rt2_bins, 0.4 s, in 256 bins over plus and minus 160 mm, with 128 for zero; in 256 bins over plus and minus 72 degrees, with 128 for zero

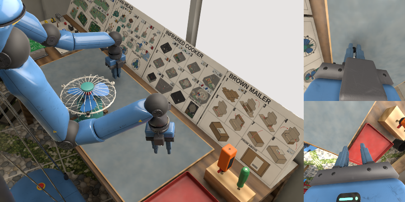R 425 -464 211, 11 -8 -99, 69 -72 14, 36. L 626 145 46, 0 0 -100, -100 0 0, 12. Base. Camera -65 -974 1131, 46 55 -70, 78 -62 3

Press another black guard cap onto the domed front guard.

0 125 167 130 120 130 166 254 110 103 158 128 128 163 255 128 128 128
